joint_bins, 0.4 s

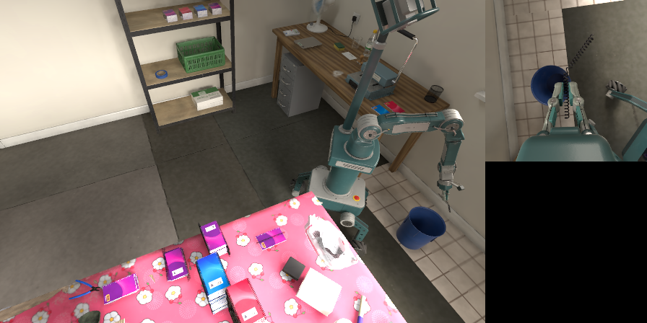R joints -7 68 91 -88 30 -37, 596 -30 620, 34 -46 -82, -80 -60 0, 7. Base. Camera -310 -1247 1990, -19 63 -76, 96 30 1

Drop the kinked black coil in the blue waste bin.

115 173 80 126 129 125 0 128 128 128
